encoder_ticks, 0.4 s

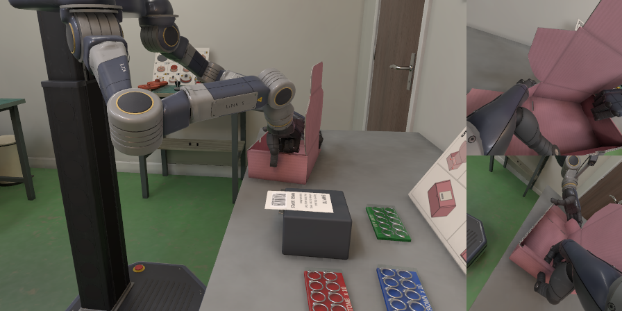R joints 46 63 -82 85 86 -70 -50, 483 -124 837, 3 -6 -100, 14 99 -5, 5, tips 20 31 108, 20 51 103, 6 49 66, -10 43 54, -22 42 51. L joints 60 59 -100 86 107 -29 22, 517 78 854, -14 -86 -49, -99 7 15, 96, tips 21 37 106, 21 -131 106, 4 -131 108, -13 -131 104, -31 -125 83. Torso joints 534. Base. Camera 509 -1001 1158, -15 94 -32, 99 16 -1
2573,2760,1113,3017,3024,1249,1481,5,20,31,108,20,51,103,6,49,66,-10,43,54,-22,42,51,2728,2724,907,3027,3270,1716,2300,96,21,37,106,21,-131,106,4,-131,108,-13,-131,104,-31,-125,83,534,0,0,2048

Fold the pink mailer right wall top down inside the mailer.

2577,2753,1103,3002,3047,1257,1473,0,19,47,98,21,50,102,6,47,65,-11,43,56,-22,42,51,2737,2684,913,3017,3269,1722,2233,96,-5,24,111,23,-125,110,4,-129,109,-13,-131,104,-31,-126,83,532,0,0,2048
